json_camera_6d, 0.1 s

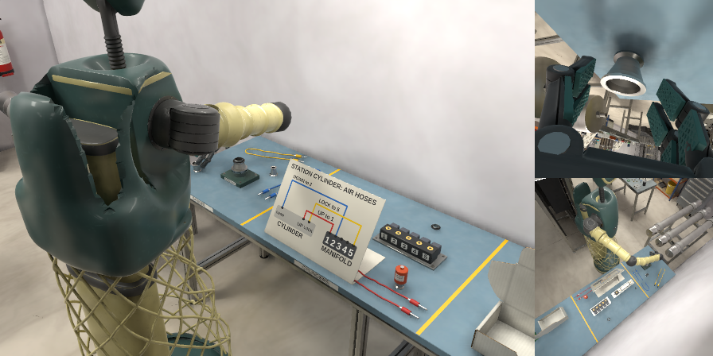R -317 -88 2239, -63 73 27, 20 48 -85, 71. Base. Camera 1099, -3 -86 -50
{"arm": {"position": [-0.317, -0.088, 2.239], "rotation": [0.752, 0.482, 0.449, 0.200, 0.482, -0.853], "gripper": 0.071}, "base": [0.000, 0.000, 0.000]}

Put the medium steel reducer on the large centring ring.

{"arm": {"position": [-0.320, -0.079, 2.243], "rotation": [0.758, 0.475, 0.448, 0.200, 0.485, -0.852], "gripper": 0.066}, "base": [0.000, 0.000, 0.000]}
